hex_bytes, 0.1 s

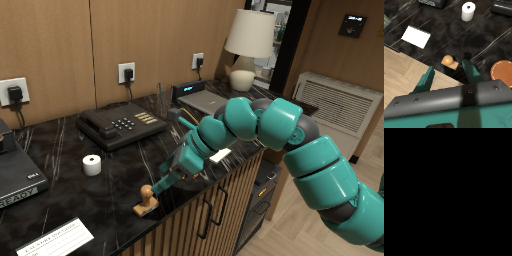R -24 394 466, -59 80 6, 10 0 99, 68. Camera 506, 6 48 87, 99 -12 0

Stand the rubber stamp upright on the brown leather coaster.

7FF7FF81E8098007FF629
